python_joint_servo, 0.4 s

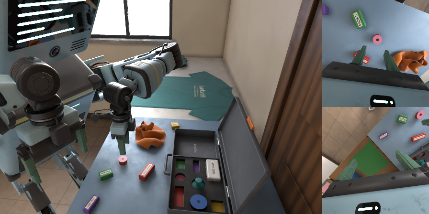R joints 153 35 -88 110 -59 99 -102, 412 -130 243, 0 0 -100, 0 100 0, 110. L joints 145 36 -100 132 105 -81 125, 355 118 90, 0 1 -100, -52 85 0, 50. Torso joints 335. Base. Camera 818 -294 603, -51 70 -50, 81 59 0
right.servo_j([2.665, 0.613, -1.532, 1.921, -1.034, 1.735, -1.779])
right.gripper.move(0.110)
left.servo_j([2.523, 0.620, -1.752, 2.305, 1.841, -1.408, 2.181])
left.gripper.move(0.050)
torso.move(0.335)
base.move(0.000, 0.000, 0.000)

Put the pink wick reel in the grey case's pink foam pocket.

left.servo_j([2.520, 0.614, -1.741, 2.322, 1.854, -1.410, 2.169])
